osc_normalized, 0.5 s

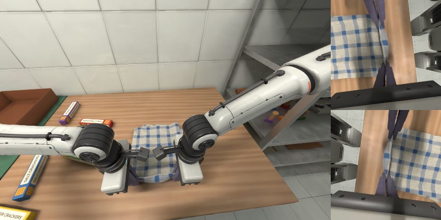R 309 -65 21, 0 14 -99, 100 1 0, 5. L 309 82 21, 1 -14 -99, -100 -1 0, 4. Base. Head -6 43. Camera 153 -9 497, 73 -8 -68, -11 -99 0

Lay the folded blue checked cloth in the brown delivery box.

[0.109, 0.017, 0.467, 0.000, 0.000, 0.000, 0.91, 0.110, 0.019, 0.473, 0.000, 0.000, 0.000, 1.00, 0.000, 0.000, 0.000, 0.000, 0.000]
